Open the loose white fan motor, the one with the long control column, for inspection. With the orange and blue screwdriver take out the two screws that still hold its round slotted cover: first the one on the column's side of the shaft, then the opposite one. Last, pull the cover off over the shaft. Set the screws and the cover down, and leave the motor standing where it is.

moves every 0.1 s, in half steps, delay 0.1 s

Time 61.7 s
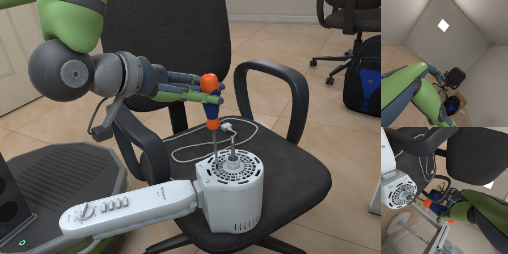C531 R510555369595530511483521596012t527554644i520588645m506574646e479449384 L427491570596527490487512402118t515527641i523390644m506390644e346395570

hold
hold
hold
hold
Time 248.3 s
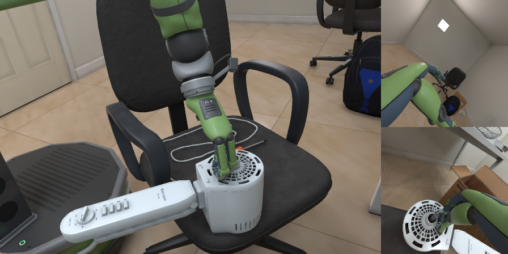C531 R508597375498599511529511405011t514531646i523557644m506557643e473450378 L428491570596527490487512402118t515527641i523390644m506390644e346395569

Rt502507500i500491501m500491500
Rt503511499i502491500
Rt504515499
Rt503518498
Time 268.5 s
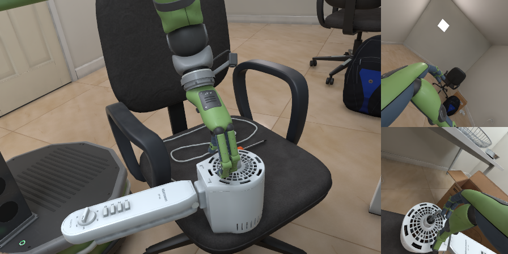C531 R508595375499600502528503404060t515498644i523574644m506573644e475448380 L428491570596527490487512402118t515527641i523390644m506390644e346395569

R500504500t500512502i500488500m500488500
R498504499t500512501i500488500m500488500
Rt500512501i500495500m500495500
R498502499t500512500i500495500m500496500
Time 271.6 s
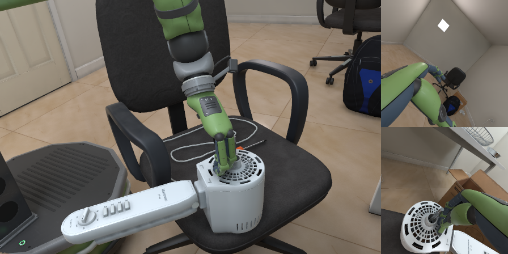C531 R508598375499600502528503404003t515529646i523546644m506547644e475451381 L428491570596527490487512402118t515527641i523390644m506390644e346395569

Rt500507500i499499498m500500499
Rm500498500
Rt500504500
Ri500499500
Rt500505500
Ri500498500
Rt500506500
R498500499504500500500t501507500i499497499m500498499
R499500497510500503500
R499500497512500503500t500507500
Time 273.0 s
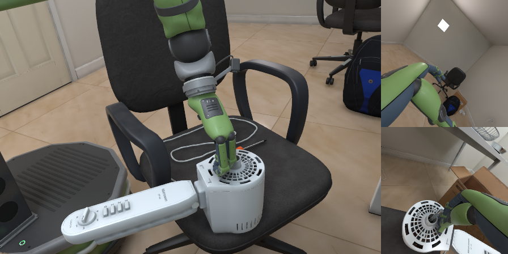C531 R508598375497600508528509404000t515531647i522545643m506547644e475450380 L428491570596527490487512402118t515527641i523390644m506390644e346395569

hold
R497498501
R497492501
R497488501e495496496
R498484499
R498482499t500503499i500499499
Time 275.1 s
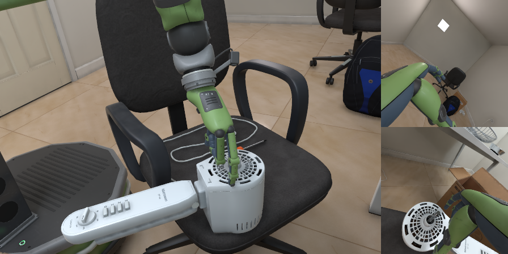C531 R508594375497600509528509404074t514478643i518604646m506532587e474447379 L428491570596527490487512402118t515527641i523390644m506390644e346395570

Rt500503501i499501499
R496498498504498493500t500509502i500493500
R495496497507496486500t500512503i500489500
R491494496510492474500t500510503i500488500
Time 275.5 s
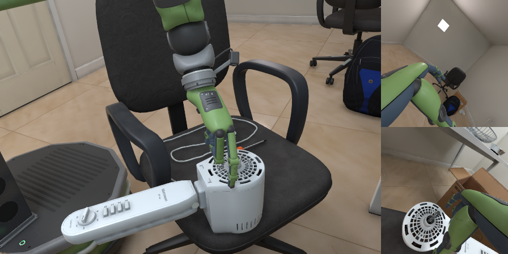C531 R508594375498600509528509405078t515477643i515608644m507533581e473447379 L428491570596527490487512402118t515527641i523390644m506390644e346395570

R490494493515490465500t500510500i500489500e441506447
R489494495518488458500i500488500e434510443
R489494495522486455500i500488500e430514443
R488494497523486453500t500505500i500488500e425522443
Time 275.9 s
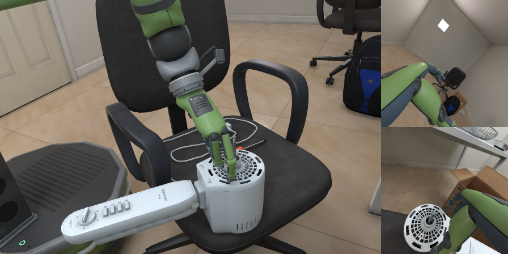C531 R508593375513598516534510407057t515491644i515592644m507533581e466447372 L427491570596527490487512402118t515527641i523390644m506390644e346395570

R489494495523486453500t500506501i500488500e421528443
R489498495523486453500i500488500e424540450
R489500495521486452500t500507499i500488500e430548457
R489504495521486452500t500506501i500488500e435556464 Le497502496
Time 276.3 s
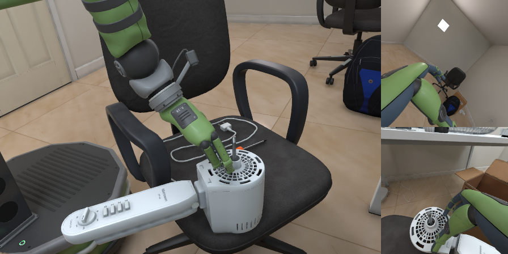C531 R508592375535589529544511411044t515495645i515576644m507533581e454451363 L427491569596527490487512402118t515527641i523390644m506390644e346395570

R489506495523486453500t500510501i500488500e439564470
R489508495523486453500t500511501i500488500e452570479 Le502498501
R491512496523486453500t499511501i500494500e461578488
R490514497521486452500t499512501i500495500e473582496
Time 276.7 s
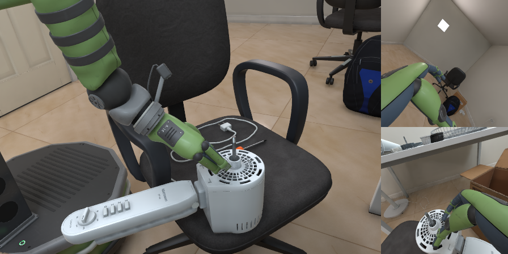C531 R508593374553574541553509416028t516504646i515561644m507534581e445460358 L427491569596527490487512402118t515527641i523390644m506390644e346394570

R492512498520486454500t499512501m500499500e477588502
R492512498520488459500t499512501e493582510
R494512499518488462500t498512500e503578517
R496510498516490468500t498500500i500498499e508570520
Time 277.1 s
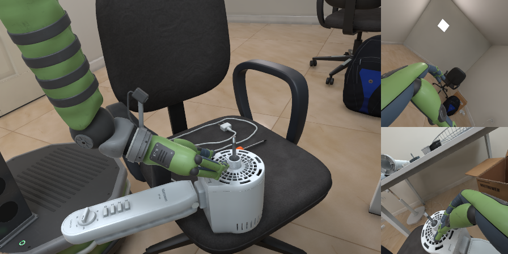C531 R507594374565554553561504421016t517515647i515557644m507535581e441473358 L427491569596527490487512402118t515527641i523390644m506390644e346395570

R496506498512492475500t498501500i500496498m500498498e506558519
R498504499509496482500t499503500i499500500m500498501
Rt499504500i500502501m500499501
Rt499504500i500502501m500499501
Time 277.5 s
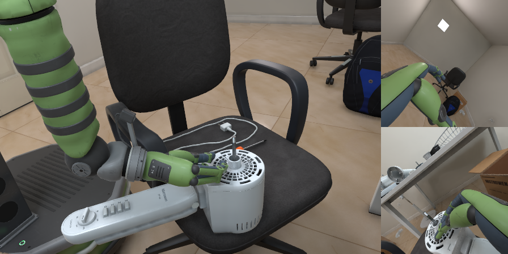C531 R507595374570539560565501424012t516517647i515554643m506535580e442482361 L427491569596527490487512402118t515527641i523390644m506390644e346395570

Rt498504500
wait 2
Rt499504500
Rt499503499m500499501
R497500501t499503499i500499500
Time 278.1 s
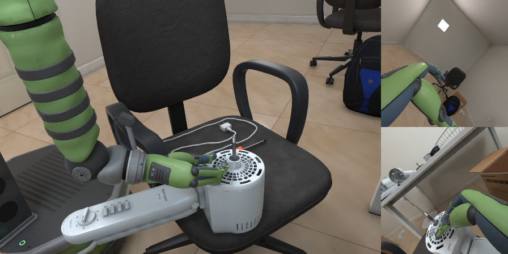C531 R507595374571537560565500424009t516521647i515556644m506535581e442484361 L427491569596527490487512402118t515527641i523390644m506390644e346395570

R497504501t499504499e514506507
R497510501t499501499i500497499e521512512
R499514502t499503499i500496498m500499498e523516516
R498516499t499501499i499500500m500499501e521516517
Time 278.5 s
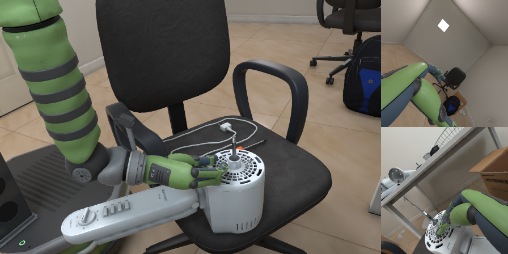C531 R507596374571537560565500424004t516525647i515555644m506535581e443485362 L427491570596527490487512402118t515527641i523390644m506390644e346395570

R498514499e521516517
R498510499e520514514
R499508502e520510514
Re520506514
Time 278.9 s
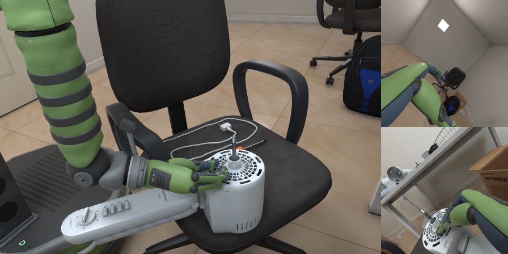C531 R507598374571537560565500424002t517528646i515555644m506534581e447487364 L427491569596527490487512402118t515527641i523390644m506390644e346395570

hold
hold
hold
hold
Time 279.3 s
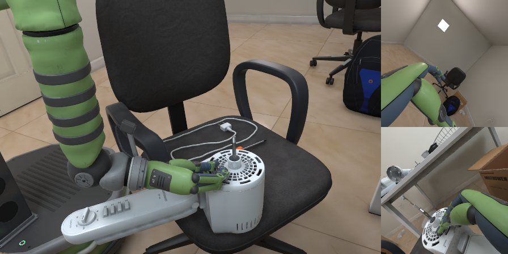C531 R507599374571537560565500424002t517528646i515555644m506534581e449488366 L427491570596527490487512402118t515527641i523390644m506390644e346395570

R498500499t499498498
R498502499m500500501e510506507
R498504499e516508512
R498506499e520510514
Rt497495499
hold
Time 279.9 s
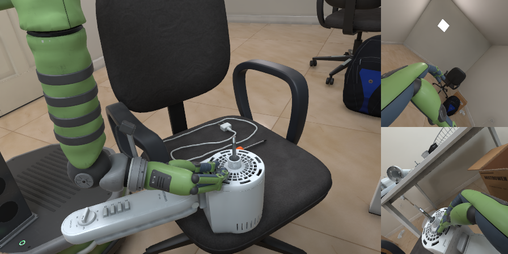C531 R507599374571537560565500424000t517530646i515555644m506535582e451489367 L427491570596527490487512402118t515527641i523390644m506390644e346395570

Rt497495498
Rt497495498i500501500
Rt496495498
hold
R497502501t495494498
R497498501i499502501e512498508
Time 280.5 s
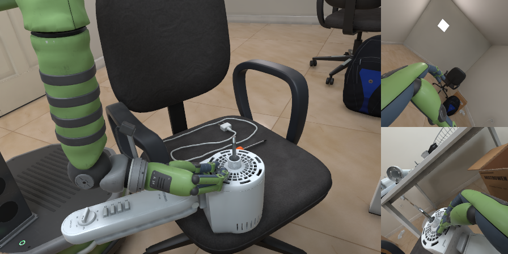C531 R507599374571537560565500424001t517528646i516555643m506535582e452489368 L427491569596527490487512402118t515527641i523390644m506390644e346395569

Rt495493498e517498511
R496498503t495493498
R496500503t495493498m499499501e516502512
R495504502t495493498
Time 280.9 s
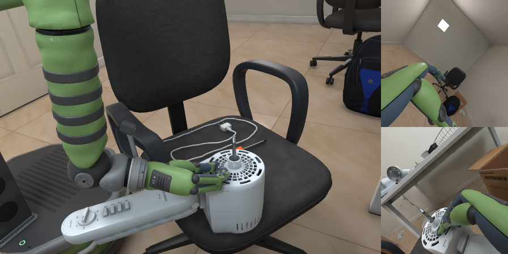C531 R507599374571537560565500424002t516528646i515555644m506535582e453489369 L428491569596527490487512402118t515527641i523390644m506390644e346395569

Ri499501500
Rt495492498
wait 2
Rt499503498i500495500
Rt500504498
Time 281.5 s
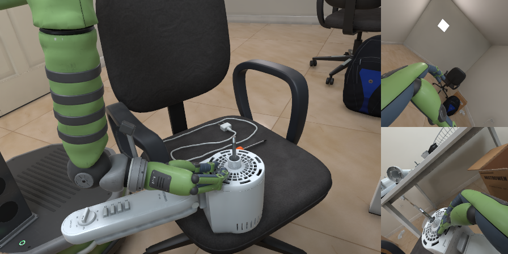C531 R507599374571537560565500424002t515527646i515556644m505534583e455489370 L427491570596527490487512402118t515527641i523390644m506390644e346395570

R496504503t500500499i500495500m501500500
Rt499501499i500497499m501500499
Rt499504499i501494497m501500497
Rt499508499i501491496m500500496
Rt498507500m500500496
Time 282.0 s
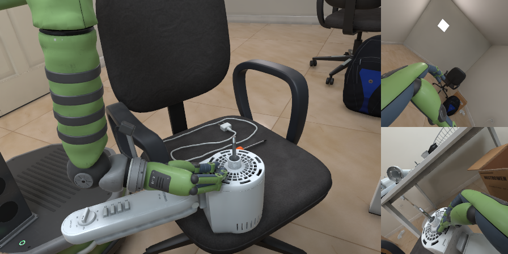C531 R507599374571537560565500424000t517531646i516554644m506534582e455489370 L427491569596527490487512402118t515527641i523390644m506390644e346395570

Ri500491497m500500496
Rm501500496
hold
hold
Rm500500496
hold
hold
R496502503
R496498503
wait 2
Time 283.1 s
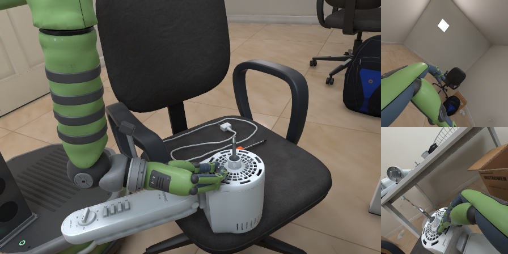C531 R507599374571537560565500424000t517531646i515554644m507534578e455489370 L427491570596527490487512402118t515527641i523390644m506390644e346395570

R496500503
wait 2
R496498503496498498500
R496498503494498495500
R496498503494498495500
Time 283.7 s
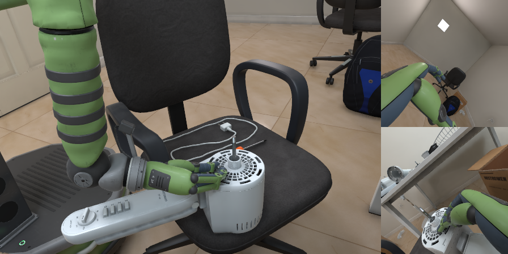C531 R506599374571537560565499424000t516532646i515554645m507534578e455489370 L427491569596527490487512402118t515527641i523390644m506390644e346395570

R496498503495500496500
hold
hold
Rt499506499m500500496
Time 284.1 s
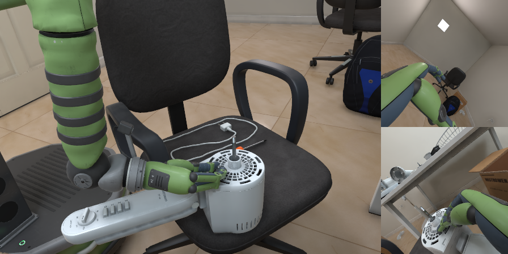C531 R506599374572537559565495424000t516532646i515555645m507534578e454490370 L427491570596527490487512402118t515527641i523390644m506390644e346395570

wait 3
Rt499506500i501491496
Rt499503500i501493497m500500498
R499496502t499497500i501498498m500499502
Rt498494500i500500499m500500503
Rt498493500i500501499
Rt498493500m500500502
Rt498494500i500501500m500499502
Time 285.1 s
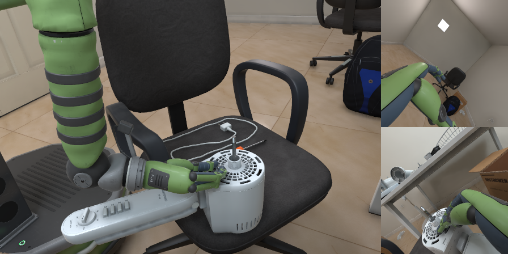C531 R506599375572537559565495424001t516529646i515556644m506534579e454490370 L427491570596527490487512402118t515527641i523390644m506390644e346395570

Rt497494500
hold
R497498501t497494500
R497496501t497494499
hold
Rt497495499m500501501
hold
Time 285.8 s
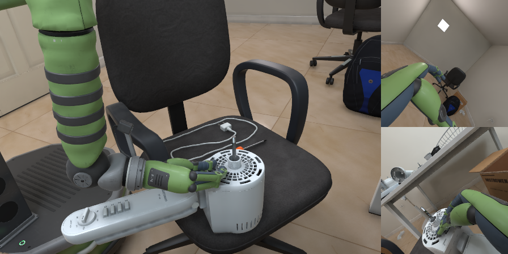C531 R506599375571537559565496424004t516526646i515556644m506533581e454489370 L427491570596527490487512402118t515527641i523390644m506390644e346395570

Rt499499499
Rm500501501
Rt500500499
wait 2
Rt499505498i500495500m500500501
hold
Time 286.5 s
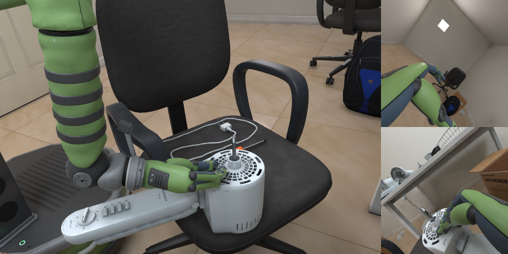C531 R506599375571537559565495424001t517529646i515556644m506534581e454489370 L427491570596527490487512402118t515527641i523390644m506390644e346395570

Rt499505498i500495500
Rt499501499i500498499
Rt498504499i500494497m500500498
Rm500500497
R500498500m500500496
hold
Rt498504500m501500496
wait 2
Rm500500496
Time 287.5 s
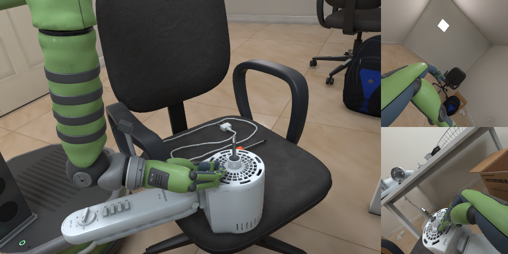C531 R506598375572537559565495424000t517534646i515553644m507534578e455489370 L427491569596527490487512402118t515527641i523390644m506390644e346395570

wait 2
Rt498504500i501497499m500500496
R501500498t498503500
R501502498m500500496
Rt498503500i500498500
R500502500m500500497
R500502500t499503500m500500498
R500504500i500499499m500500499
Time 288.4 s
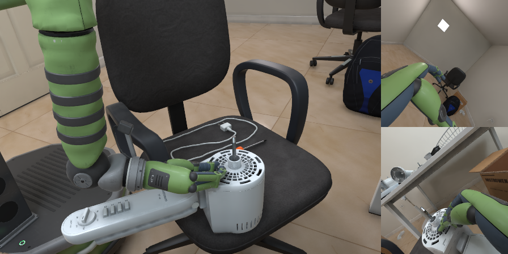C531 R506599374571537559565495424000t516533646i515553644m506534577e454490370 L427491570596527490487512402118t515527641i523390644m506390644e346395570

hold
hold
Rm500500499
hold
hold
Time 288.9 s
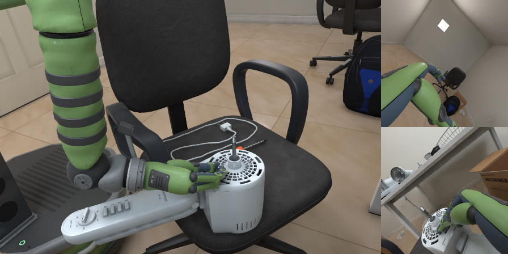C531 R506599374572537559565495424000t517533646i516553643m506534577e454490370 L427491570596527490487512402118t515527641i523390644m506390644e346395570

Rt498507500i500496499
Rt499511499i501493497m501500496
Rt499512499i501492497
Rt499511499
Rm500500496
hold
R500500500
hold
Rm500500496
hold
R500496500
R500490500m501500496
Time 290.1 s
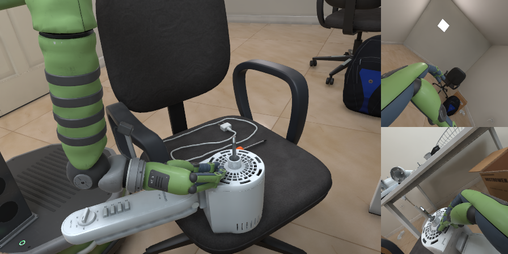C531 R506599374572537559565496424000t517534646i516552643m506533573e454490370 L427491569596527490487512402118t515527641i523390644m506390644e346395570

R501484498
R501480498
R501476498
R500474500i500495498m500500496
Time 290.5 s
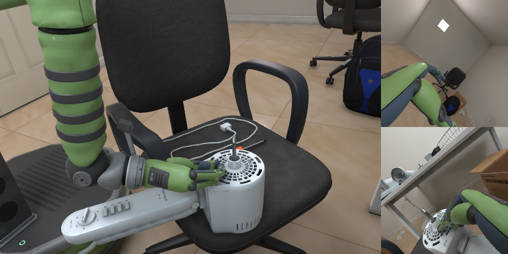C531 R506597374571537559565495424000t517536646i516549642m507533572e455489370 L427491570596527490487512402118t515527641i523390644m506390644e346395570

R500478500i500494498
Rt499507499m500500496
Rt498500499i499498501m500500510
hold
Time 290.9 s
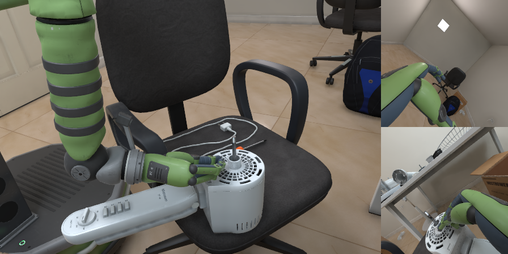C531 R507594374572537559565495424000t517538646i515550643m507534571e456485369 L427491570596527490487512402118t515527641i523390644m506390644e346395570

Ri500497501
Rt498496500i500498500m500500503
R497500501500504500500t498490501i500504499m500501502
R496502503500510500500t498489501i500505499m500501502
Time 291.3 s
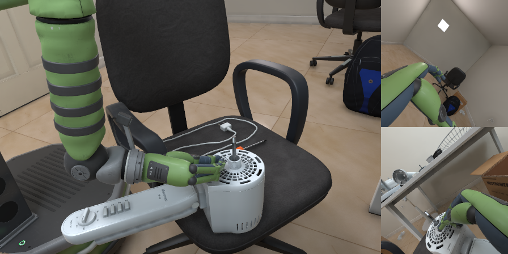C531 R507594374572537559565495424000t516536646i515550645m506532579e456485369 L427491569596527490487512402118t515527641i523390644m506390644e346395570

R494506504500514500500
R496508505500518500500
R496512505500516500500i500501500
R496514503500512500500
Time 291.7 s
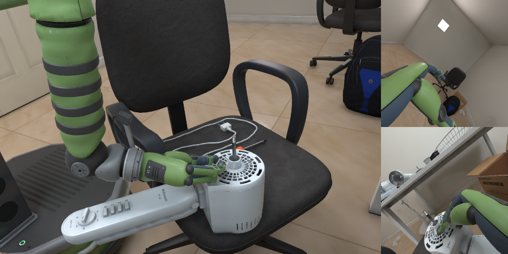C531 R506596375576537554559496419000t516530646i515555644m506532580e455486369 L427491570596527490487512402118t515527641i523390644m506390644e346395570

R497516501500508500500
R500514500
R500510500
R500508500
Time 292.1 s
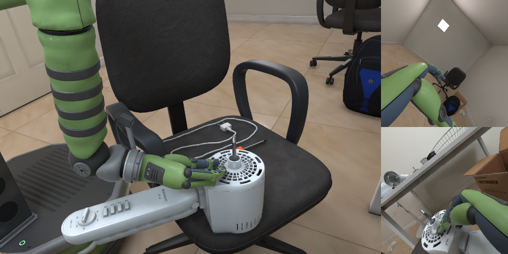C531 R506598375578537550556496417000t516530646i515555644m506532580e454488369 L427491570596527490487512402118t515527641i523390644m506390644e346395570

hold
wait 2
Rt498504499i500496500
R497498501t498505499
Rt498500500i500495500
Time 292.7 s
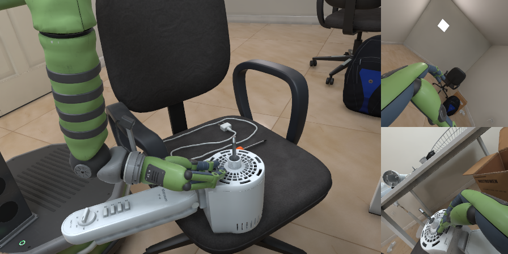C531 R506599374578537550555496417000t517529646i515555644m506532580e454489370 L427491570596527490487512402118t515527641i523390644m506390644e346395570

Rt498501500i500497499
Rt499505500i501494497m500501499
Rt499506500m500500496
Rt498504500i500498499
Rm500500496
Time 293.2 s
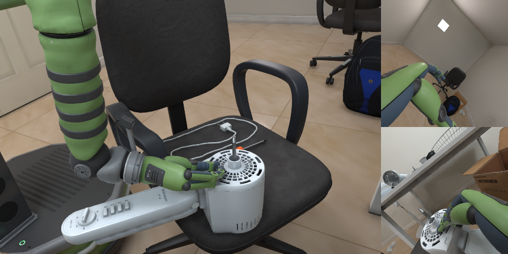C531 R506599375578537550555496417000t517533646i515552643m506532579e454489370 L428491570596527490487512402118t515527641i523390644m506390644e346395570

Rt499503500
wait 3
R501498498500494500500
R502498496500488500500
R503498495500478500500
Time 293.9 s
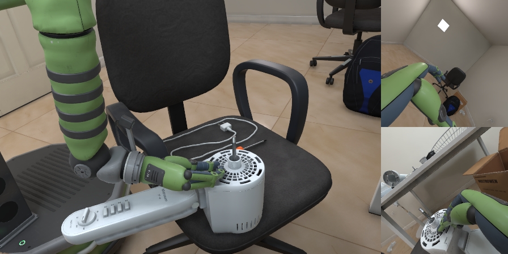C531 R506599375578537550555496417000t516533646i515553644m506532577e454489370 L427491570596527490487512402118t515527641i523390644m506390644e346395570

R503498495500470500500t499505500i500497499m501501497
R504498493500464500500t499506500i501496499m501500496
R504498493500462500500t499507499i501495498
R505498494500462500500t499508500i501494498m500500496
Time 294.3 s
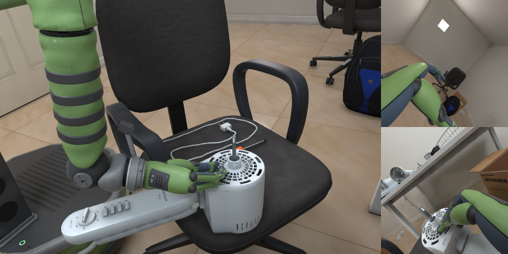C531 R506599374570537561567496426000t517533646i515553644m507532577e455490370 L427491570596527490487512402118t515527641i523390644m506390644e346395570

R505498494500462500500t499509499i500493497m500500496
R506498496500462500500t499505500i500497499
R506498496500464500500t499506499i500496498m501500496
R505498498500468500500t499505500i500497499
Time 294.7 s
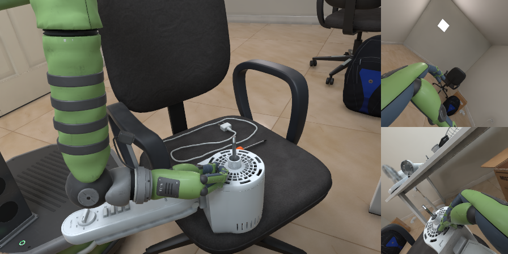C531 R506599374556537574581496441000t517533646i515552643m506531576e455492372 L427491569596527490487512402118t515527641i523390644m506390644e346395570

R504498497500474500500t499503500i500498499
Rt499504500m500501497
Rt499503500
hold
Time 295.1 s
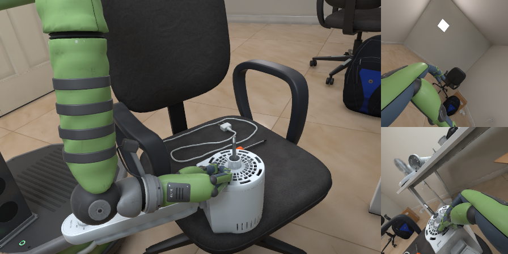C531 R507599374544537582589496455000t517534646i515553643m507531575e455496374 L427491569596527490487512402118t515527641i523390644m506390644e346395570

hold
Rt499503500i501497499
Rt499504500i501496499
R501498503t499502500i501498500
Rm500501498
R503500504m500502498
R503500504
R503500504t499501500i500498499
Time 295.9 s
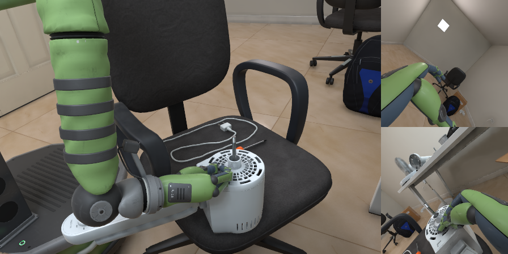C531 R507599374543537582589496455000t517534646i516553644m506532575e456496374 L427491569596527490487512402118t515527641i523390644m506390644e346395570

Rt498500500m500502499
Rm500501500
Ri499499500m500501501
Ri500499500
Rm500501501
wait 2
Rt499504500i500496499
Rt499508500i501492497m501501498
Rt499512499i501489495m501500496
hold
Rt499513499m500500496
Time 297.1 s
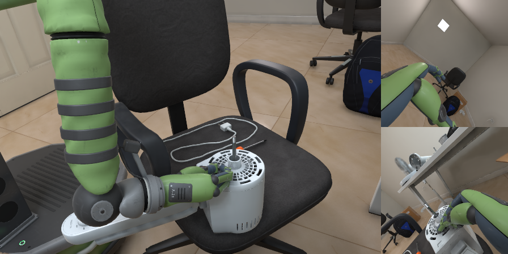C531 R507599374543537582589496455000t517533646i516552643m507532575e456496374 L427491569596527490487512402118t515527641i523390644m506390644e346395570

Rm500500496
Ri501490497
Rm500500496
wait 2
R501496503m501500496
R501494503
hold
